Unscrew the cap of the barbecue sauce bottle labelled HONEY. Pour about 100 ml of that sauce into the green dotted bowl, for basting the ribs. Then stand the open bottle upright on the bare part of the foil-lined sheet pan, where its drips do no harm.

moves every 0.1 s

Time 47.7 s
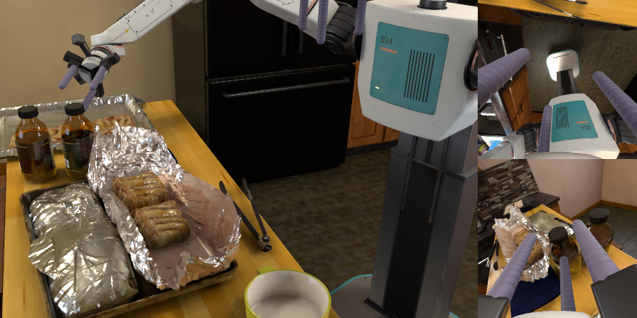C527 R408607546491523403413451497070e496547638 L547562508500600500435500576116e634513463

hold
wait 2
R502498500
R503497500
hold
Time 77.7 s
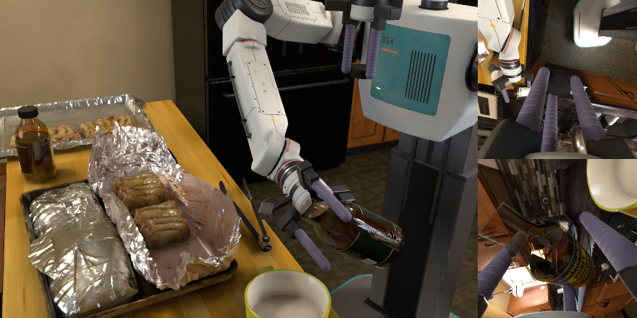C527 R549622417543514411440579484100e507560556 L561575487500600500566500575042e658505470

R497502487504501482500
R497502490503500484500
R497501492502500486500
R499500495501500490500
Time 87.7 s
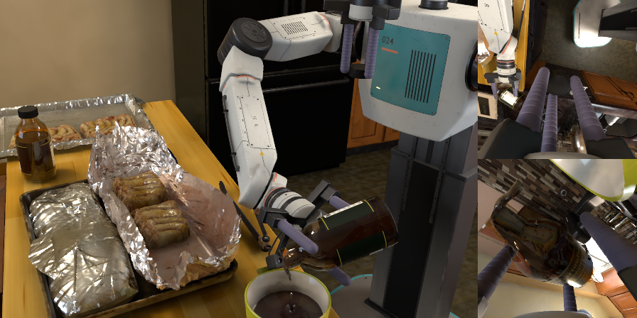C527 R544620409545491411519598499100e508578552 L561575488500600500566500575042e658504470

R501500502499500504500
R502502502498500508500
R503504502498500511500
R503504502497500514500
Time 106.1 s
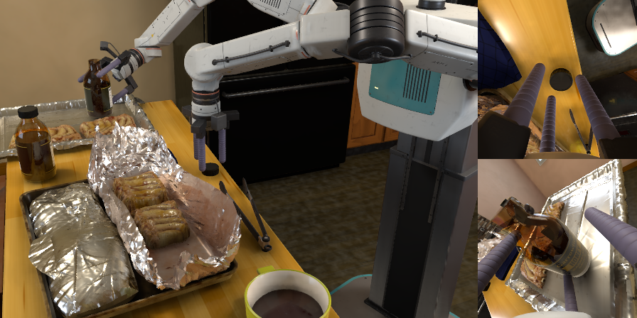C527 R394632633444529422417485554116e498550648 L485648539500600500597500525060e570555499

R518489522 L505470501
R518482521e507491506 L509468502
R517475520e508487503 L513465504
R515471517 L515466504
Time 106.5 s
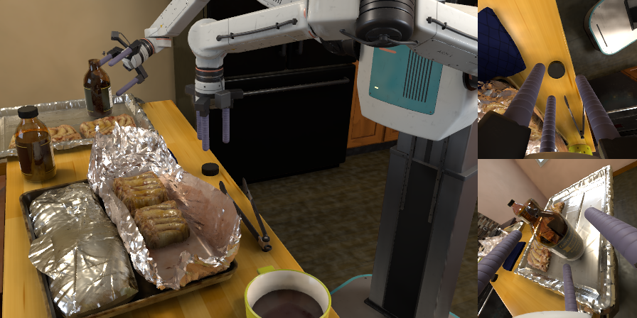C527 R401625643444529422417485554116e503544651 L488634540500600500597500525060e574546497

R513472514 L514470504
R509479510 L510479503
R506486506 L506487502
R503493503 L503494501
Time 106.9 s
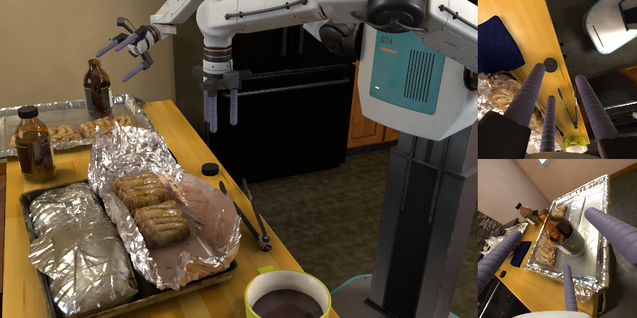C527 R405616648444529422417485554116e506538652 L492625542500600500597500525060e577540496

L502498500
hold
hold
hold
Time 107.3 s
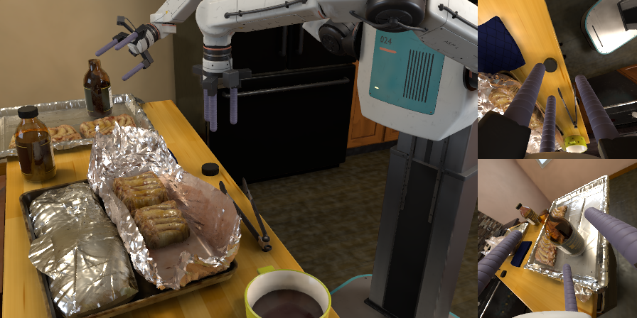C527 R405615648444529422417485554116e506538653 L492624542500600500597500525060e577540496

hold
hold
hold
hold
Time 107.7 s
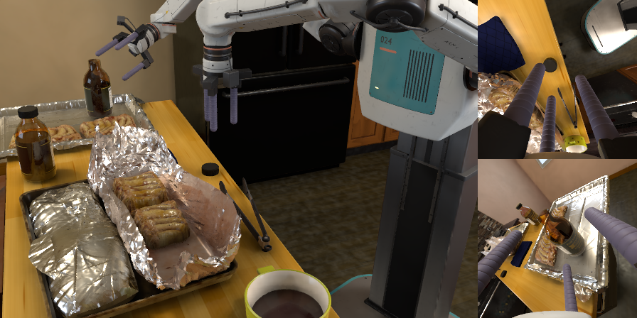C527 R405615648444529422417485554116e507538653 L492624542500600500597500525060e577540496

hold
hold
hold
hold
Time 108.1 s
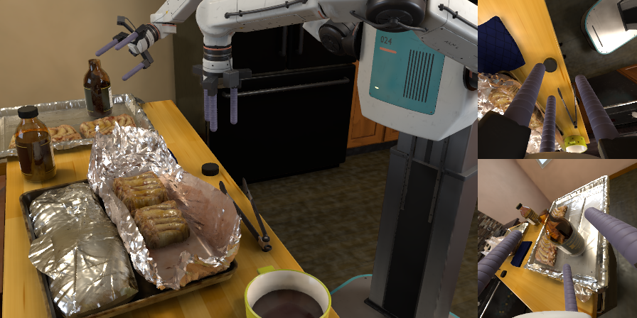C527 R405615648444529422417485554116e506538653 L492624542500600500597500525060e577540496

hold
hold
hold
hold
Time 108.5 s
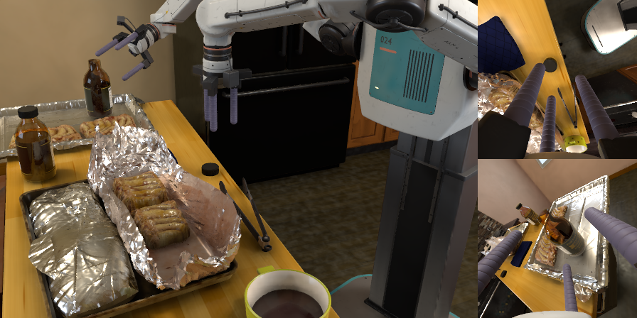C527 R405615648444529422417485554116e506538653 L492625542500600500597500525060e577540496

hold
hold
hold
hold
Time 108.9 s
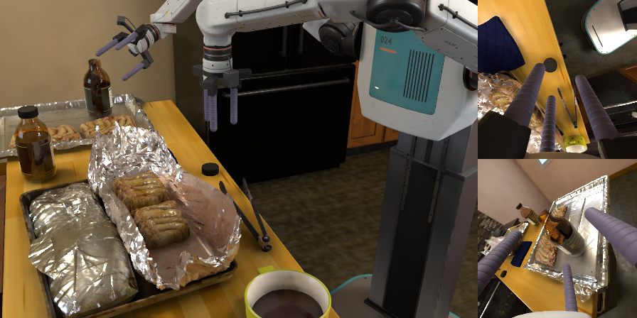C527 R405615648444529422417485554116e506538653 L492625542500600500597500525060e577540496

done
